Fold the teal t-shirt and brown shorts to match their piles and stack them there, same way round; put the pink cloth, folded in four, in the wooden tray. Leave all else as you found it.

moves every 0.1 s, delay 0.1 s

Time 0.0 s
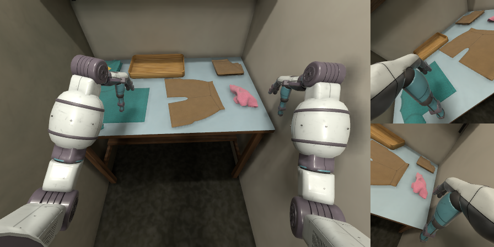C551 R605635392500600500508500600119t521486652i530630654m506630655e593639271 L430633400500600500492500400119t521513652i530370654m506370654e399638281

hold
R496500500t500501500i500499500m500499500 L501500501t500499500i500501500m500501500
R491500500t500501500i500499500 L503500502t500499500i500501500
R485501500i500498501 L506501504
R481501499t500503501i500498501 L507502505t500497501i500502501
R478502499i500497501m500496500 L508502506i500503501m500504500
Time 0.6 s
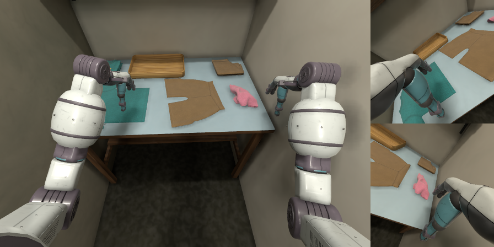C551 R600635392500600500508500600119t521488652i530628654m506629654e591640271 L432633401500600500492500400119t521512652i530372654m506371654e401638282

R475502499t500504501i500499500m500499500 L509502506t500496501m500501500
R473502499t500504501i500496500m500497500 L510502507t500496500i500504500m500503500
R470502499t500502500i500498500m500499500 L511502507t500499500i500501500m500501500
R468502500t500510502i500494502m500495500 L512502508t500489502i500506501m500505500
R466502500t500501500i500499500m500499500 L512503509t500498500i500501500m500502500
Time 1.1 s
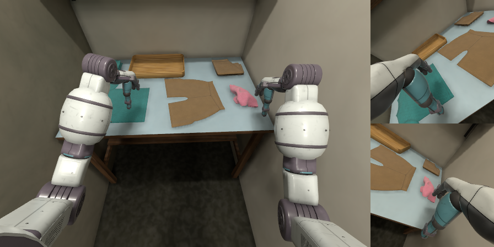C551 R585636392500600500508500600110t522494654i530623655m506626654e584643271 L438634405500600500492500400110t522506653i530377655m506374654e404637286

R465502499t500503500i500496500m500496500e491503500 L513503509t500496500i500504500m500504500
R464501499t500500499i500499499m500495500e501500499 L513503509t500500499i500502499m500505500
R463502499t500502499i500498499m500493500e496501500 L514502509t500497499i500503499
R463502499t500503499i500497499e492502501 L514503509t500496500i500504500m500505500
R461503499t500504500i500496500m500495500e494501502 L514504509t500495500i500505500m500505500
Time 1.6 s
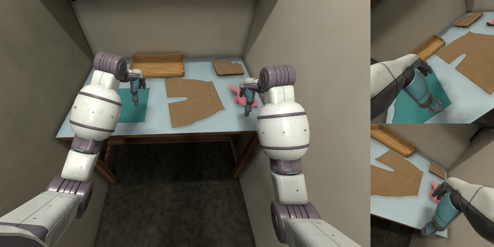C551 R565637391500600500508500600099t522498653i530618655m506618654e580644272 L445636410500600500492500400098t522500653i530382654m506381654e409637290

R461501500t500505500i500495500m500495500e503497504 L513503510t499495500i500506500m500505500
R462501499500501500500t500506500i500494500m500495500e502497505 L514502510t500495500i500505500m500505500
R464503498m500495500e493500504 L515502510500501500500t500495500i500505500m500505500
R464503499500500501500t500505500i500495500m500495500e494499505 L514503509t500495500i500506500m500505500
R464501500t500505500i500494500m500495500e500496508 L512502509t500495500i500505500m500505500
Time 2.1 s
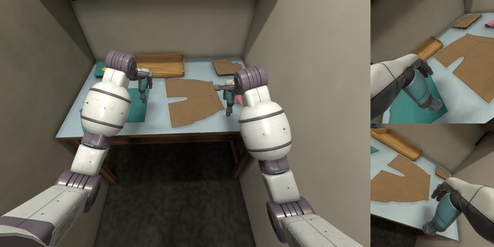C551 R545638391500600500509500600085t522506653i530611654m506611654e578643274 L452637415500600500491500400083t522493653i530391655m506389654e415636294

R466501500t500505500i500494500m500495500e498496508 L512502508t500496500i500505500m500505500
R468503499t500505500i500495500m500495500e501495508 L512504507t500496500i500504500m500505500
R469501499t500505500i500495500m500495500e502494509 L511501508t500496500i500505500m500505500
R472501499t500505500i500496500m500495500e495497507 L510502507t500496500i500504500m500505500
R475502499t500504500i500496500m500495500e494498507 L510503506t500496500i500504500m500505500
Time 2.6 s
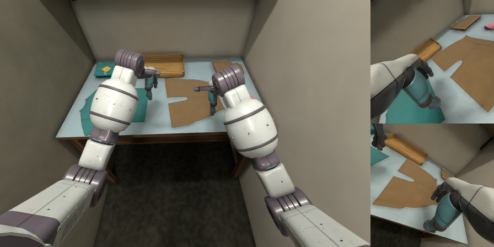C551 R529639391500600500509500600071t522512653i530603654m506604654e579640278 L458638419500600500491500400071t522488653i530398654m506396654e418635297

R477501500t500505500i500496500m500498500e502494509 L509501506t500497500m500501500
R481500500t500515499i500490499m500495499e504494509 L507501505t500487499i500509499m500504499
R484501499t500502500i500498500m500497500e498497505 L506501504t500498500i500502500m500503500
R489502499t500506500i500495500m500496500 L504502502t500494500i500504500
Rt499494501i500504501m500500501 Lt500504501i500497501
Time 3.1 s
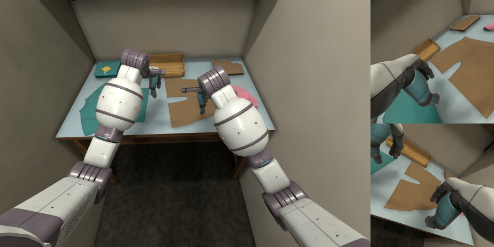C551 R519640390500600500509500600054t522522653i530595654m506598654e577638282 L462639421500600500491500400056t522479653i530404654m506401654e421634299

Lt500503500
Rt500496500m500501500
hold
B503501502
B511503507
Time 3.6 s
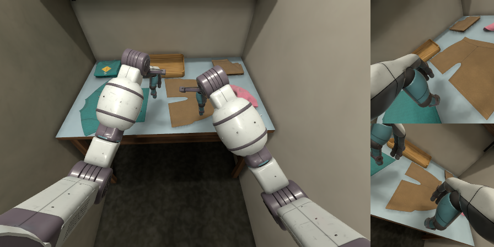C551 R518639391500600500509500600060t521518653i530598655m506598655e577638283 L462639422500600500491500400060t521483653i530402655m506402654e422634300

B523507513
B535510520
B545513525
B553516530
B558518533
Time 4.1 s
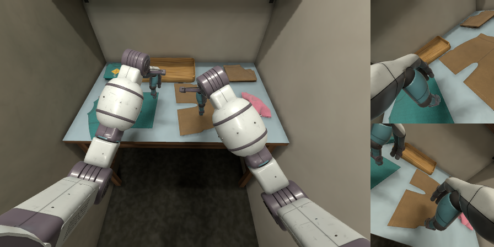C551 R518639390500600500509500600060t521518653i530598655m506598655e577638282 L462639422500600500491500400060t521483653i530402655m506402654e421634300

B562519536
B563520537
B563520537
B560519535
B555517532
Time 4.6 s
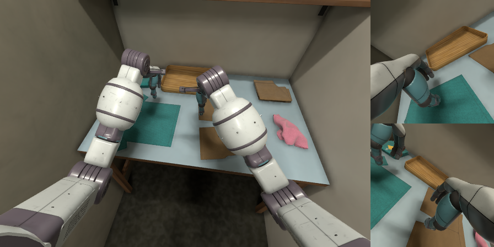C551 R518640390500600499509501600060t521518653i530598655m506598655e577638282 L462640421500600500491500400060t521483653i530402655m506402654e422634299

B548515528
B539512523
R501498497501500500500 B529508517
B518505510
hold
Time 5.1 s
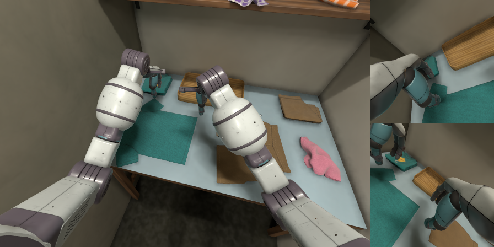C551 R519640390500600499509501600060t522518653i530598655m506598655e577638281 L462640421500600500491500400060t521483653i530402655m506402654e422634298

hold
hold
hold
hold
hold
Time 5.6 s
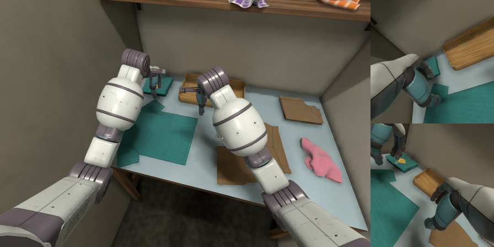C551 R518639391500600500509500600060t521518653i530598655m506598655e577639283 L462639422500600500491500400060t521483653i530402655m506402654e422634300

hold
hold
hold
hold
Rt500501500i500499500m500499500 Lt500499500
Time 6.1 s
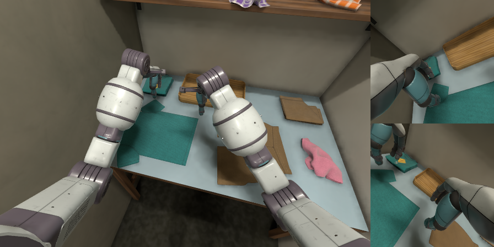C551 R518639391500600500509500600060t521518653i530598655m506598655e577639283 L462639422500600500491500400060t521483653i530402655m506402654e422634300

R498503503500501500500 L498503503500501500500
R495506505t500502500i500498500m500498500 L495506506t500498500i500501500m500502500
R493509507500502500500t500503500i500498500m500499500e502496506 L492509508500502500500t500497500i500503500m500501500
R492511508500502500500t500508499i500495499m500498499e509492509 L492510509500502500500t500499500i500502500
R493513509500503500500t500502500i500497500m500497500e504494507 L491512510500503500500t500497500i500502500m500501500
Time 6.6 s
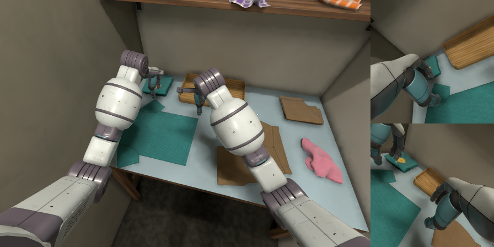C551 R516642393500600500511500599056t522520653i530596655m506597654e577638283 L460642424500600500488500401057t522481653i529404655m506403654e421633300

R492515509500503500500t500506499i500495499 L491514511500503500500t500492499i500505499m500503499
R491516509500503500500t500499500i500499500m500500501 L490517511500503499500t500498500i500502500m500503500
R490517509501504500500t500502500i500497500m500497500e496498504 L491518510501503499500t500495500i500505500
R492519509501504500500i500499500m500499499e499497504 L491519509501504500500t500501500i501500500m500500501
R494520508500504500500t500509499i500494499m500496499e501496505 L493520508500504500500t500499500i500502500m500503500
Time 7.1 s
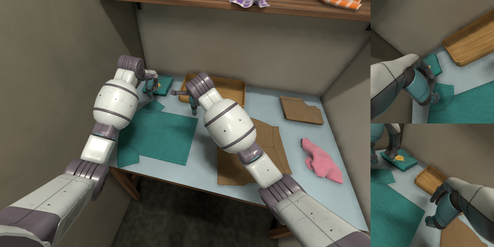C551 R512652398501600500518500598047t522525653i530591654m506593654e575636287 L455652430500600500482500402047t522475653i530409655m506406654e419632301

R495520506500504501500t500499500i500499500m500499500e498499502 L494520507500504500500t500498500i500503500m500502500
R496520505500504501500t500502501i500497501m500496501e496502499 L495520506501504500500t500491499i500507499m500504499
R496520503500503500500t500501501i500498501m500496501 L496520504501503500500t500499500i500501500m500502500
R498520501501503500500i500496500m500495500 L497521501500503500500t500497500i500503500m500502500
R499519500501502500500t500504499i500496499m500498499 L499519501t500503501i500497501m499502501
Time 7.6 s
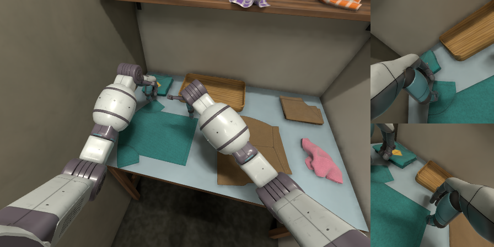C551 R509663400500600499525500597038t522529653i529586655m506588655e573637287 L452663433500600500475500403040t522472653i530412655m506409654e418632301

R500518500t500511497i500491498m500496498 L500518500i500499500
R500516500t500501500i500499500m500499500 L501516500i500498500m500501500
R500515500t500506499i500497500m500498500 L500516500t500501500
R500513500t499495501i500505501m500501501 L500513500
R500510500m500500501 L499510500
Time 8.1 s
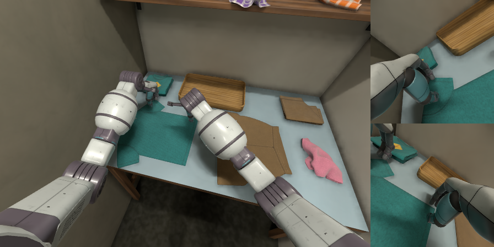C551 R509671400500600500525500597028t522535652i529582654m506585654e572638285 L452671433500600500475500403042t522473653i530411655m506411655e418633299

R500505500t500495501 L500506500
Rt500498501
R500500500
hold
hold
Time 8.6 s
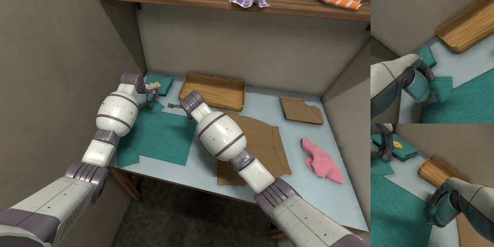C551 R509673400500600500525500597034t521531653i529585654m506585655e572639284 L452673433500600500475500403042t521473653i530411655m506411654e418634299

R500501500 L500501500
hold
R500501500 L500501500
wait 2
R500501500 L500501500
R500502500 L500502500
hold
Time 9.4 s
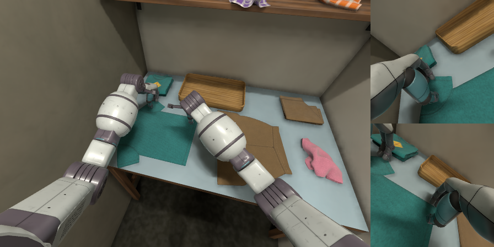C551 R509673400500600500525500597034t521531653i529585654m506585655e572639283 L452673433500600500475500403042t521473653i530411655m506411654e419634299

hold
hold
R500501500 L500501500
R500502500 L500502500
hold
hold
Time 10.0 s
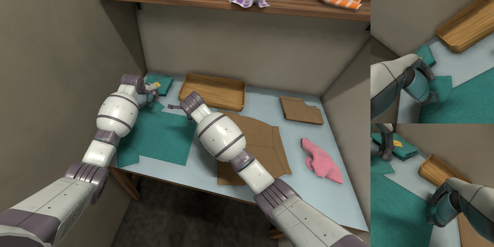C551 R509674400500600500525500597034t521531653i529585654m506585655e572639283 L452674433500600500475500403042t521473653i530411655m506411654e419634299

hold
R500501500 L500501500
R500502500 L500502500
R500502500
L500501500
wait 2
R500501500 L500501500
R500502500 L500502500
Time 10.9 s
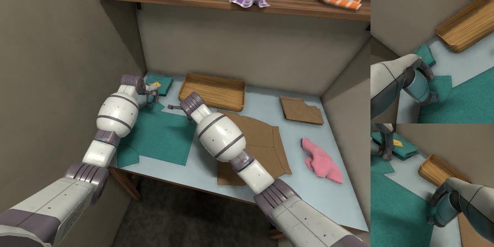C551 R509675400500600500525500597034t521531653i529585654m506585655e572639283 L452675433500600500475500403042t521473653i530411655m506411654e419634299

hold
hold
hold
R500501500 L500501500
R500502500
hold
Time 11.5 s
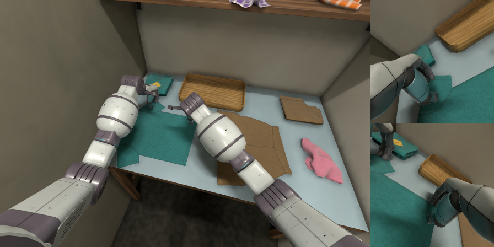C551 R509675400500600500525500597034t521531653i529585654m506585655e571639283 L452675433500600500475500403042t521473653i530411655m506411654e419634299

L500500500
hold
hold
R500501500 L500502500
R500502500
L500502500
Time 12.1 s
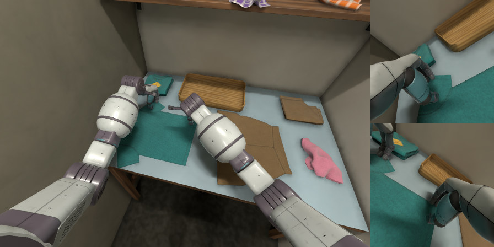C551 R509676400500600500525500597034t521531653i529585654m506585655e571639283 L452676433500600500475500403042t521473653i530411655m506411654e419634299

hold
hold
R500501500 L500502500
R500502500
hold
hold
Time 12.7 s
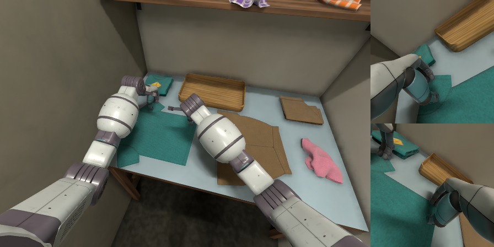C551 R509677400500600500525500597034t521531653i529585654m506585655e571640283 L452676433500600500475500403042t521474653i530411655m506411654e419634299

L500502500m499499500
Li500499500
hold
R500501501 Lt500499500
R500502501
hold
hold
Lm501500501
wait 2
R500503500 L500503500
hold
R500503500
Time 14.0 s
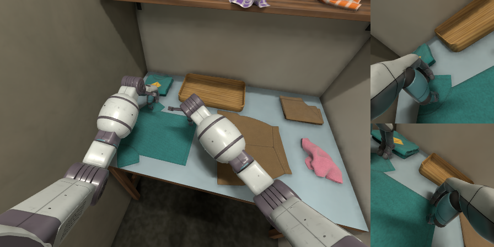C551 R509677401500600500525500597034t521531653i529585654m506585655e571640283 L452676433500600500475500403042t521473653i530411654m506411655e419634299

hold
Rm499500499
Rt500499500 Lm500500499
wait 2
L499503499
R500503500t500503500i500496500m501497500 Lt500496500i500504500m500503500
R500503499t501505499i500497499m501499500 L499503498m500504501
R500503498t502517496i500489498m501495499 L499503498t500496500i500505500
R500503498t503530490i500482494m500491497 L499503498t500496500i500505500m500504500
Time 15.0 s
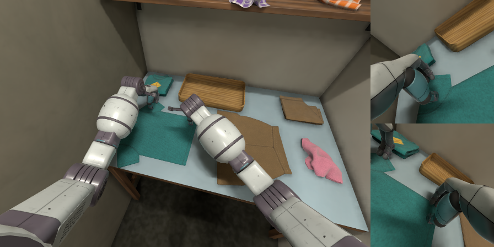C551 R509677400500600500525500597029t521533653i529582654m506584654e571640282 L452676433500600500475500403037t521470653i530413655m506413654e418635298

Rt504534487i500479493m500489496 L499503498t501489498i500507499m500503499
R500501499t503525490i500484494m500490497 L499503498t502476493i500516496m500508497
R499500499i500487495 L499503498t504464487i500524492m500512496
R499501499i499485495m500495500 L499502498t503470488i500521493m500511496
R499501499t503517493i499483494m500496499 L499500498t502482493m500508498
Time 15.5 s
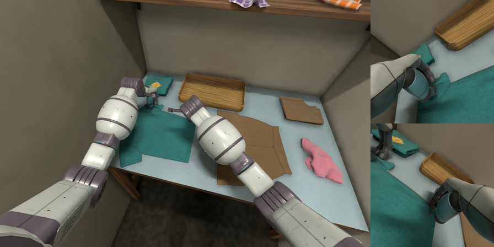C551 R509678399500600500525500597000t523556647i530573652m506572650e571640281 L452677431500600500475500403000t523447647i530429651m506424651e418635297

R500501498t502516494m500496500 L500500498t502483493i499514495m500505499
R500501497t503515494i500483494m500496499 L500501498t502483493i499516495m500504500
Rt503513496i500483495m500496500 L499501497t502482492i499518494m500504500
R499502498 Lt503481492m500505500
R499502498t502510496m500496499 L499501498i499519493
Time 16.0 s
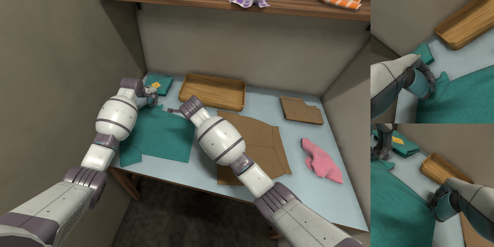C551 R509677398500600500525500597000t522559647i529569652m506569652e572641281 L451676430500600500475500403000t522444648i530428653m506431651e417636296

Rt503512496i500486495m500495499 L499501498t503480491i499520492m500505498
R500502498t503511496 L499502497t503479491i499521492m500506498
Rt503516493i500483493m501494498 Lt503478490i500522491
R499503498t504521490i499479491m501492497 L500501498t504477489m501506498
Rt504522489i499478490 L499502498t504476488i500524490m501507497
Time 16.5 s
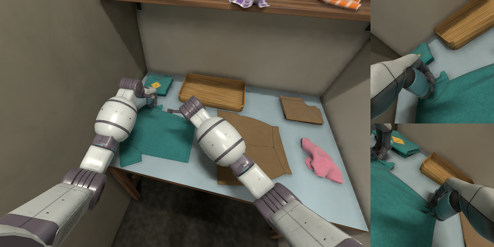C551 R508677397500600500526500597000t522559648i531569653m506568652e572641281 L451676429500600500475500403000t522444649i529428654m505432652e417636295

R499502499m500491496
Rt504522489
Ri492486494m500490496 Li502524490m501507497
Ri493491496 Lt505475488
Ri494489495
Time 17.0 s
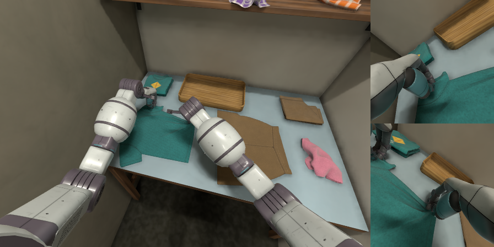C551 R508677397500600500526500597000t521567645i535559650m506564651e572641280 L451676429500600500475500403000t521444649i527428654m506433652e417636294

Ri497485493 Li499524490
Rt506514493m502493497 Lt503475488m500507497
Rt506515493
Ri494489495m501493497 Lt503475488i491517492m500508497
Rt504515492i493490495 L500501500
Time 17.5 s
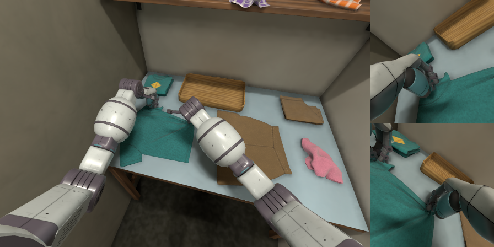C551 R508677397500600500526500597000t522568646i535557650m506563652e571641280 L451676429500600500475500403000t523443649i539436652m506433652e417636294

Rt504515491i494488494m501492496 Li491516492m501509496
Rt506515492i498483492 Lt506476488i496521491
L500502501500500500500i498522490m502510496
Lt508475488
L499502501t509474487i502524489m502513494
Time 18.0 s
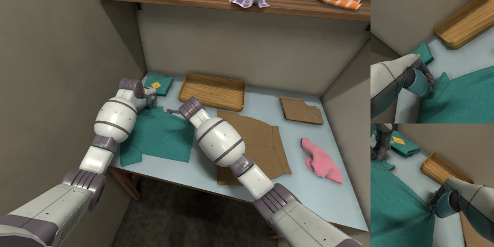C551 R508677397500600500526500597000t520569645i531560652m505565653e572641280 L451676429500600500475500403000t516443649i527431654m505430654e417637294

hold
hold
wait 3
R500501500e504499501 L499500500
R500499500501500500500 L499497499501500500500
R500497500 L499494498502500499500
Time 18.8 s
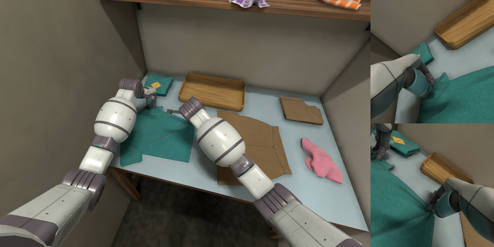C551 R508677397500600500526500597000t520569646i532560652m506564653e573641280 L451676428500600500475500403000t516443649i526432654m506430655e416637294

R500495499502500499500 L499490496502500499500
R500493498503500499500 L498489495502500499500
R499494497 L499489495502500500500
R499493498502500499500 L499489495502500500500
R500493499502500499500 L499488496502500499500
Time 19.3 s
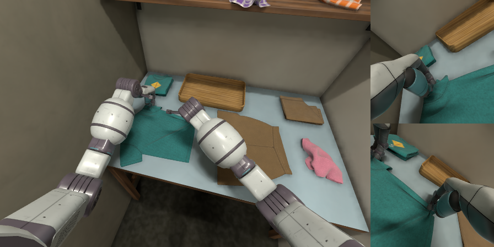C551 R508674396501600504526496597000t520569645i532560652m506564653e573641279 L451670426501600504475504403000t516443649i526432654m506430655e414638291

R500494498502500499500 L498490496502500499500
R500495498502500499500 L499491496502500499500
R500496498 L499493496
R500497499501500500500 L499495497501500500500
hold
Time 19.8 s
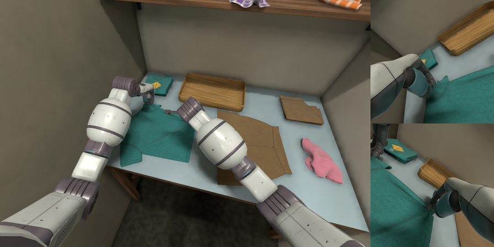C551 R508670395502600508525492596000t520569645i532560652m506564653e574641279 L450665424502600508475508404000t516443649i526432654m506430655e412639288

L500500500
L500500500
hold
hold
hold
R500500499501500500500 L499499497502500500500
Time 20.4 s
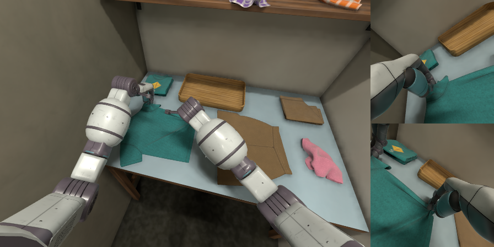C551 R508670395502600508525492596000t520569645i532560652m506564653e574642279 L450664424502600508475508404000t516443649i526432654m506430655e412639288

R500499498502500499500 L499497494503500499500
R500499497503500499500 L498495491504500499500
R500498497503500499500 L497494490504500499500
R500499497504500499500 L497495488505500499500
R500498497504500499500 L497496487506500498500
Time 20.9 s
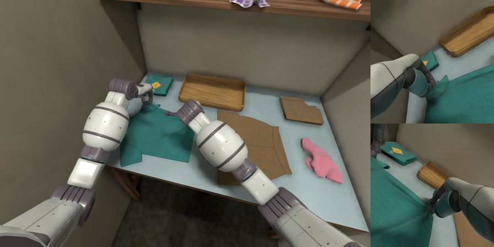C551 R508669395504599512525487596000t520569645i532560652m506564653e575642276 L449662420503599514475515404000t516443649i526432654m506430655e409642281

R499499496504500499500 L496497485506500498500
R499498495505500499500 L496497483506500498500
R499500494506500499500 L495498482506500498500
R499501494506500498500 L495499481506500498500
R499501494506500498500 L495499481506500499500
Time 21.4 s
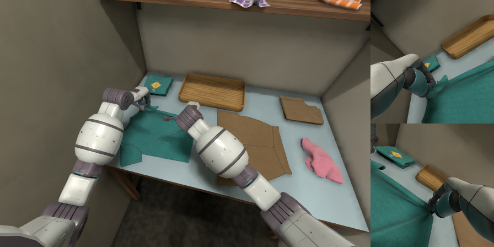C551 R508669392505597522525478594000t520569645i532560652m506564653e577644272 L447660412507596526476526407000t516443649i526432654m506430655e405646268

R499501493506500498500 L495501481506500499500
R499502492505500499500e506502492 L495505481506500498500
R499501493505500499500 L496508481506500498500
R499501495506500498500 L496509482506500498500
R499503494506500498500 L496510483506500498500
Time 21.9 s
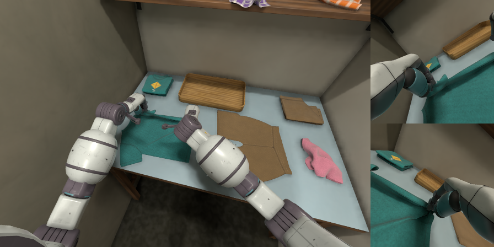C551 R507669390508595532524467591000t520569645i532560652m506564653e579646268 L444661403509593536476537410000t516443649i526432654m506430655e402650252

R499503494505500499500 L496511485505500499500
R499504494505500499500 L496511486504500499500
R499505495505500499500 L497511488503500499500
R499505495504500499500 L497512490502500499500
R499505495504500499500 L497511491502500500500
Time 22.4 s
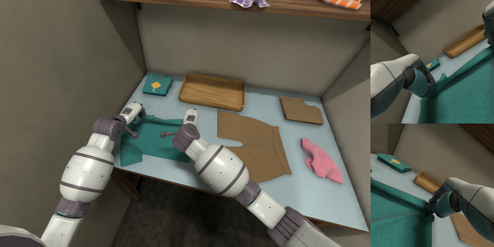C551 R507670387510591540523458588000t520569645i532560652m506565653e580648263 L442667395512590543477545413000t516443649i526432654m506430655e401651241

R499506494504500499500 L498510493502500500500
R499506494503500499500 L499509494
R499504496502500499500 L499506496501500499500
R499503498 L499504497
L499502499
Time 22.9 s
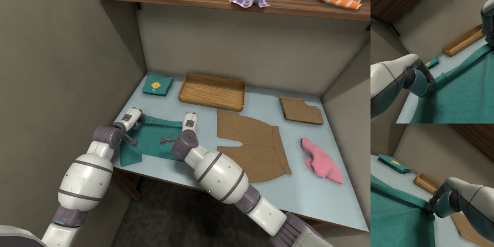C551 R506673385512588545523453585000t520569645i532560652m506564653e580649260 L442671392512588545478547415000t516443649i526432654m506430655e400651236

hold
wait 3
R500499499 L500500499
Rt504507497i497488494m501494497 L500500499499500501500t509482493i503518493m500510495
R500499499499500500500t502488504i498500499m500502500 L500500499t507500500i503505498m500503498
R500499498t501479507i499506502m500503501 L500499499t506510503i502499500m500500499
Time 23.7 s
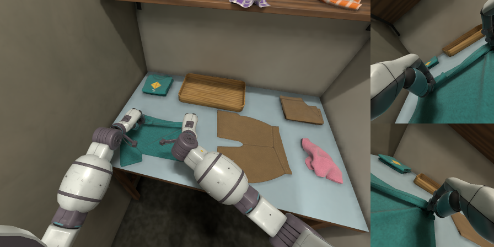C551 R506673384512588545522453586000t520569646i532560652m506565653e580649259 L441671392512589545477546414000t516443649i527432654m506430655e400651236

Rt501475508i499511503m500507502 Lt505516504i500493501m501496500
R499499498499500501500t502478508i499508503m500504502 L499500499499500500500t505513504i500495501m500498500
Rt502475508i500512503m500508502 L499500499t502510502i500494500m500496500
R499499499499500500500t502478508i499509503m501505502 L500499499499500500500t500502500i500499500m500499500
R500499498t502474508i500512503m501508502 L500500498t499503500i500496500m500496500
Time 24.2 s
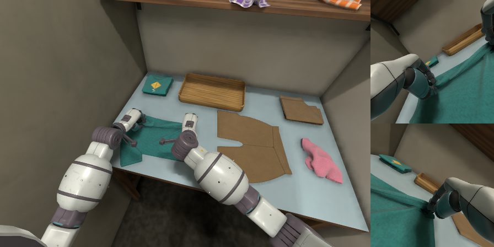C551 R506672383511589544523455586000t519568645i531561652m505566653e580649259 L441671391512589544477545414011t522458654i530427655m506427654e400651236

Rt502477508i500509503m500505502 L500499499499500500500t499500499i500499500m500499500
R500499498499500500500t502474508i500513503m500508502 L499500499t500503500i500496500m500496500
Rt502470508i500516503m500511502 L500499499t500504500i500495500m500495500
Rt502468508i500519503m500513502 L500500499i500496500
Rm500513503 Lt500503500
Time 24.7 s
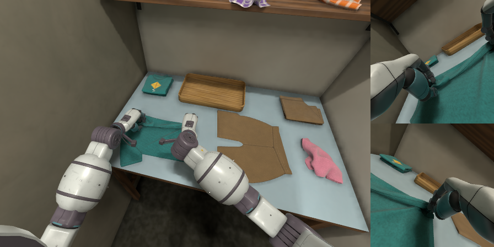C551 R506672382511590542523456587000t519567644i531561650m505568651e580649259 L441671391512590543477544413021t521462653i530421655m506421654e399651236

Rt502469510i501519505
hold
hold
hold
Ri498510503m501503501
